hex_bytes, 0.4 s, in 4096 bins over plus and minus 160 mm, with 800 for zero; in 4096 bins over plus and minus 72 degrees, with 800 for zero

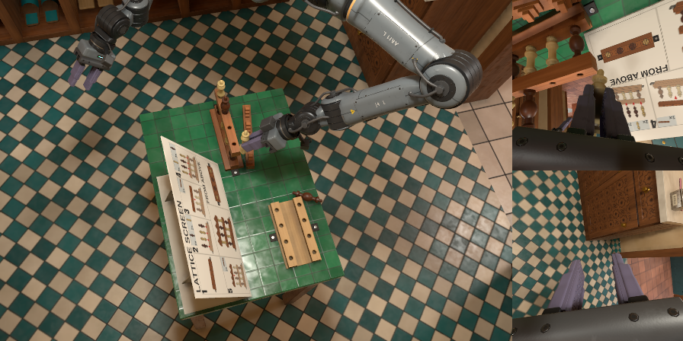R -410 1182 748, -52 67 -53, -67 -71 -23, 38. L 76 1168 566, -71 70 -3, -23 -27 -94, 13. Base. Camera 2156, 8 92 38, 100 -8 0

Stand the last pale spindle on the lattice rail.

80080080080080080097D6C07548C491F7C5709FFE800800800
